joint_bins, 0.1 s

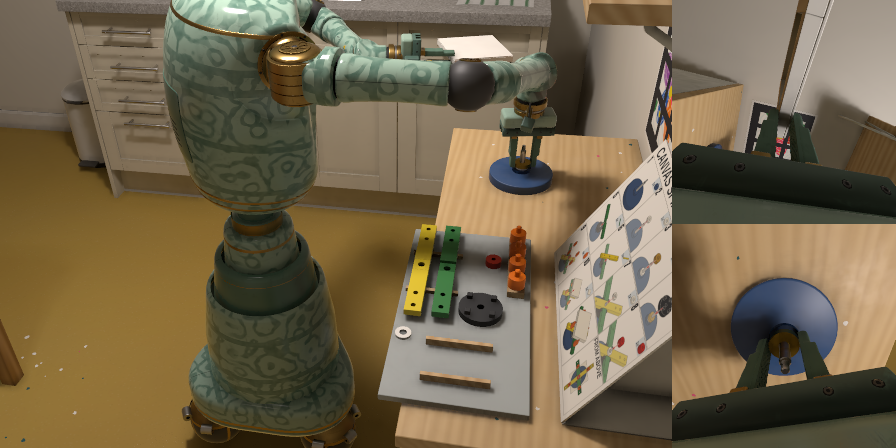R joints 99 36 -108 76 -110 87 -57, 572 -249 48, -1 1 -100, -94 34 1, 35. L joints 68 42 -90 125 -9 -75 -155, 539 73 175, 94 -35 -3, 3 0 100, 15. Torso joints 311. Base. Camera -225 -1453 870, 23 79 -57, 95 -31 -5

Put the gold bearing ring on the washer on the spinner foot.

128 127 127 129 127 128 129 111 128 128 128 128 128 128 128 17 128 128 128 128
